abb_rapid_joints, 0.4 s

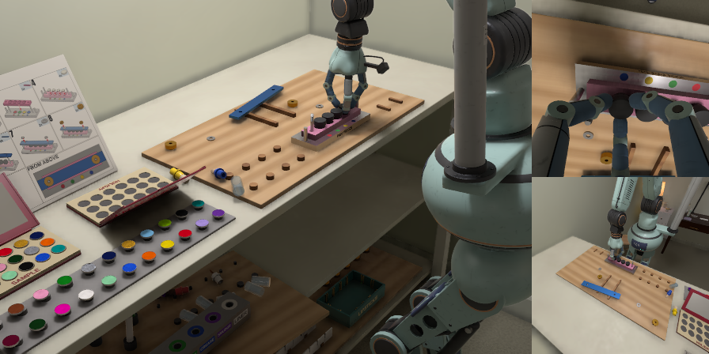R joints 11 23 129 5 19 -84, 355 -70 66, 3 0 -100, 37 93 1, 23, tips 0 -19 147, 17 10 146, -18 10 146. Torso joints 277. Base. Camera -527 1275 779, 56 -66 -50, -77 -64 -1
MoveAbsJ [10.8,22.7,128.9,5.4,19.3,-84.1], vmax, fine, tool0;
g_MoveTo 23.4;
Set_thumb [0.0,-18.9,146.6];
Set_index [17.3,10.1,146.1];
Set_middle [-17.5,10.0,146.0];
Set_torso [277.4];
Set_base [0.0,0.0,0.0];

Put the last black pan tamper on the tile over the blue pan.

MoveAbsJ [10.8,22.6,128.9,5.3,19.3,-84.1], vmax, fine, tool0;
g_MoveTo 24.9;
Set_thumb [0.0,-21.0,146.6];
Set_index [19.4,11.1,146.1];
Set_middle [-19.6,11.1,146.1];
